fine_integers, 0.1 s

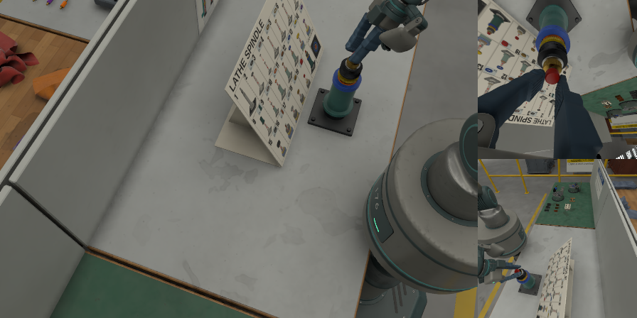R 201 -379 273, 45 24 -86, -20 97 16, 22. Base. Camera 488 360 1116, 0 -46 -89, -100 -2 1
20145,-37864,27254,-2202,26275,2817,2238,0,0,0

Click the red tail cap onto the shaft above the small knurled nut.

20150,-37735,26268,-2180,26287,2897,1501,6,-5,0
